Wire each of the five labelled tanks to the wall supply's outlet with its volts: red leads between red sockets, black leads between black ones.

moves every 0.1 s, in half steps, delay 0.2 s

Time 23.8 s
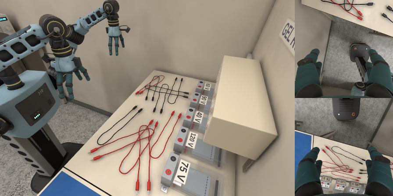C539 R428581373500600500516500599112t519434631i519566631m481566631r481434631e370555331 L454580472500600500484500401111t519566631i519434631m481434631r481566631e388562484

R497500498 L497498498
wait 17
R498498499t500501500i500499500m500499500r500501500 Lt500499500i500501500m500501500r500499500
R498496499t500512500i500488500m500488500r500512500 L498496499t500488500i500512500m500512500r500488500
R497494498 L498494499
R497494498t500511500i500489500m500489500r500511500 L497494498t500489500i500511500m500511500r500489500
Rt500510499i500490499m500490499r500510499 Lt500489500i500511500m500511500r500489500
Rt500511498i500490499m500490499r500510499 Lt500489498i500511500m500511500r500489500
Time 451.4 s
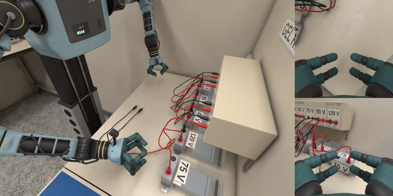C539 R500611318600507499501479402025t519479609i519520609m481520609r481480609e391556301 L519621459522595479403519482024t519520609i519480609m481479609r481520609e494512520

R483494594438440514500 L498502503508464516500
R483498591437440511500
R483502587437438508500
R483506584436438505500
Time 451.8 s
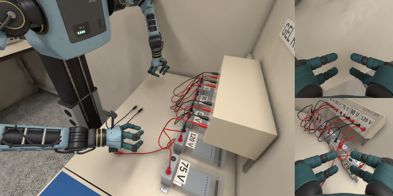C539 R496608334594524526535449421024t519479609i519520609m481520609r481480609e389548297 L520622460514599492415508447024t519520609i519480609m481479609r481520609e495518519

R485508581436436503500
R485510578437436498500
R484510575436434495500e556490481
R484512573438434494500e559492484
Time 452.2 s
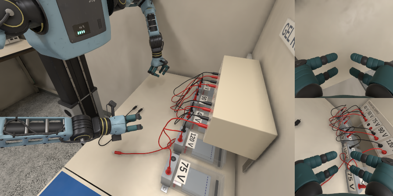C539 R493610349579541545558428462024t519479609i519520609m481520609r481480609e391547295 L520622460513599493416507446024t519520609i519480609m481479609r481520609e495518519

R482512571440432493500e565496489
R483514567443430493500e570498492
R484514563444428491500
R485514558447426491500
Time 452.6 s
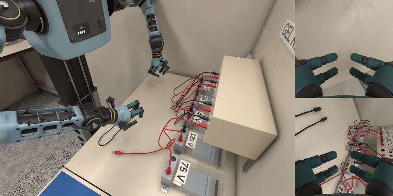C539 R490612360564555554561421507024t519479609i519520609m481520609r481480609e400546293 L520622460513599493416507446024t519520609i519480609m481479609r481520609e495518519

R487512555448424489500
R487514552451424489500
R489514549453422490500
R492514548454422488500
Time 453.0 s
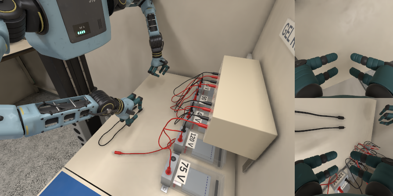C539 R487615371544570556543429555024t519479609i519520609m481520609r481480609e413546293 L520622460513599493416507446024t519520609i519480609m481479609r481520609e495518519

R493514547455422490500
R493514547457422488500
R496516546457420491500
R497518548457420491500e611488559
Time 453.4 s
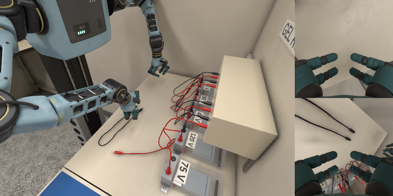C539 R485618380523584549500450586024t519479609i519520609m481520609r481480609e429547296 L520622460513599493416507446024t519520609i519480609m481479609r481520609e495518519

R499524549456422492500e614488574
R500532547455424494500
R501548543450428498500
R503562537450436501500
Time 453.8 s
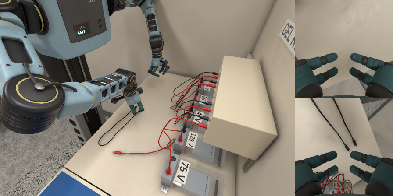C539 R485621387510593536461470587024t519479609i519520609m481520609r481480609e447545306 L520622460513599493416507446024t519520609i519480609m481479609r481520609e495518519

R501574526459452502500
R499574514472470501500
R498554503484484501500
hold
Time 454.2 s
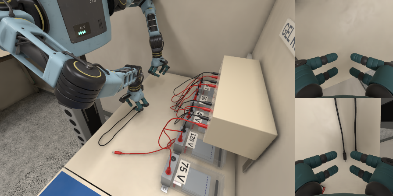C539 R485631394501600510427494568024t519480609i519520609m481520609r481480609e462546324 L520622460513599493416507446024t519520609i519480609m481479609r481520609e495518519

hold
hold
hold
hold
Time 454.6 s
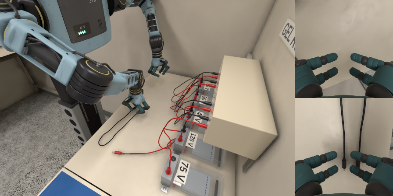C539 R485639395499600500420499561024t519480609i519520609m481520609r481480609e463549330 L520622460513599493416507446024t519520609i519480609m481479609r481520609e495518519

hold
R498500499
hold
hold
